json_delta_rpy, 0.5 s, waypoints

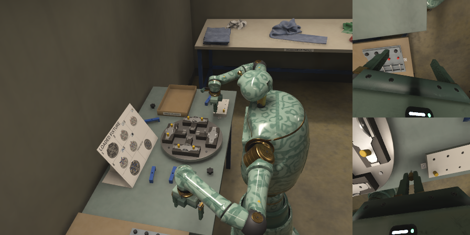R 358 -426 925, -1 -1 -100, -1 -100 1, 13. L 341 451 1045, 0 0 -100, -94 34 0, 110. Base. Camera 106 1190 2126, 25 -76 -61, -97 -24 -9

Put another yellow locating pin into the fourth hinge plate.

{"right": {"position": {"x": -11.4, "y": 135.6, "z": 28.1}, "rotation": {"roll": 0.3, "pitch": 0.2, "yaw": 0.1}, "grip": 0.00}, "left": {"position": {"x": 0.1, "y": 0.1, "z": 0.0}}, "base": {"forward": 0.0, "left": -0.1, "turn_left": 0.0}}
